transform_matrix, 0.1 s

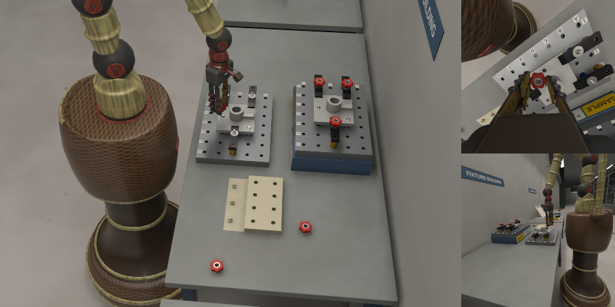R 347 103 139, 0 -2 -100, 54 84 -1, 37. Base. Camera 494 -1280 1427, -5 67 -74, 100 8 0
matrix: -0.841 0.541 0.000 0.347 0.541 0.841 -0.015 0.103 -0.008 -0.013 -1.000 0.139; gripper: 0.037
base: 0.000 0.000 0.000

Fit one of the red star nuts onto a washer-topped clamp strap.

matrix: -0.984 0.178 -0.008 0.351 0.178 0.984 -0.002 0.159 0.008 -0.003 -1.000 0.144; gripper: 0.027
